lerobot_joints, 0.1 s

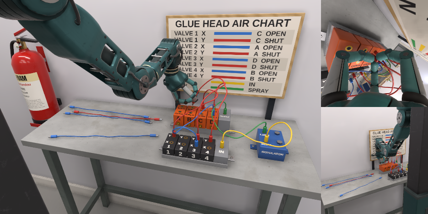R joints 6 37 68 1 -102 74, 602 -140 110, 16 -62 -77, 10 -76 64, 8, tips 0 -10 132, 12 7 136, -12 7 136. Torso joints 766. Base. Camera -189 -326 534, 80 35 -48, 37 -93 -5
{"j1.pos": 5.9, "j2.pos": 36.7, "j3.pos": 68.3, "j4.pos": 1.1, "j5.pos": -101.7, "j6.pos": 73.8, "grip.pos": 6, "thumb_x.pos": 0.0, "thumb_y.pos": -9.6, "thumb_z.pos": 131.7, "index_x.pos": 11.6, "index_y.pos": 6.7, "index_z.pos": 135.8, "middle_x.pos": -12.2, "middle_y.pos": 7.0, "middle_z.pos": 136.0, "t1.pos": 766.2, "forward.pos": 0.0, "left.pos": 0.0, "turn_left.pos": 0.0}

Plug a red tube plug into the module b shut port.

{"j1.pos": 5.8, "j2.pos": 36.7, "j3.pos": 67.8, "j4.pos": 1.1, "j5.pos": -101.7, "j6.pos": 73.3, "grip.pos": 0, "thumb_x.pos": 0.0, "thumb_y.pos": -9.1, "thumb_z.pos": 132.2, "index_x.pos": 2.1, "index_y.pos": 1.0, "index_z.pos": 129.2, "middle_x.pos": -2.9, "middle_y.pos": 1.4, "middle_z.pos": 129.0, "t1.pos": 766.2, "forward.pos": 0.0, "left.pos": 0.0, "turn_left.pos": 0.0}
